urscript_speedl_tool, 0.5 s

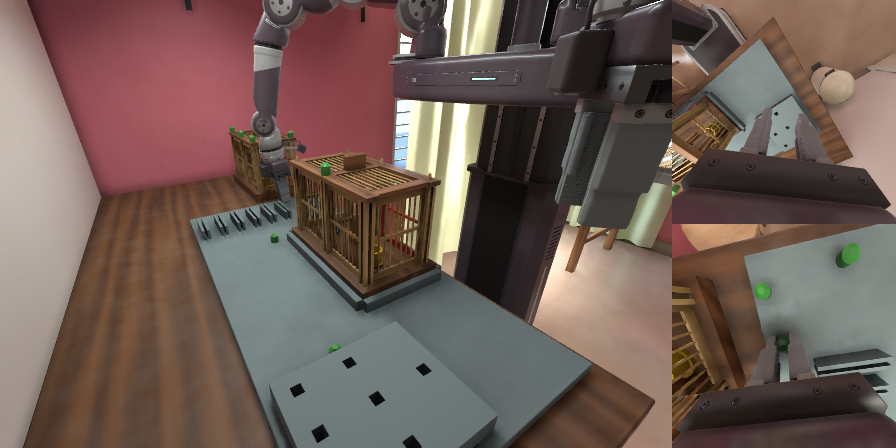R -169 324 889, 13 99 8, 51 0 -86, 17. L 197 91 225, 0 100 0, -25 0 -97, 34. Base. Camera 1137, -1 43 90, 100 3 0

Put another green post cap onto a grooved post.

speedl(in_tool([0.002, 0.052, -0.092, 0.00, 0.00, 0.00]), a=5) # right
rq_move(255) # right
speedl(in_tool([0.000, 0.000, 0.000, 0.00, 0.00, 0.00]), a=5) # left
rq_move(161) # left
set_base([0.000, 0.000, 0.000])
